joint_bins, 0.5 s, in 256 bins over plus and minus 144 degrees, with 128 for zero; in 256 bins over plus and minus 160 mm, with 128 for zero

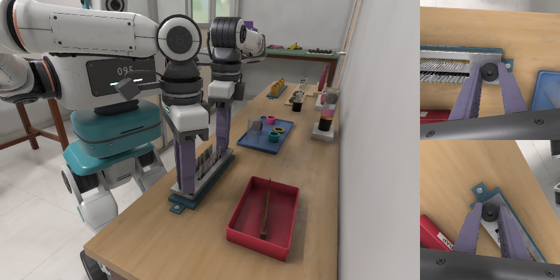R joints 117 16 -110 75 -62 86 166, 519 -81 45, 0 0 -100, -92 39 0, 25. L joints 104 25 -86 92 -77 99 -82, 460 89 46, 0 0 -100, -51 86 0, 26. Torso joints 205. Base. Camera 813 -307 326, -63 63 -45, 70 72 2

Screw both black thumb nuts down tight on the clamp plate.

128 128 128 128 128 128 128 84 128 128 128 127 128 128 128 83 128 128 128 128
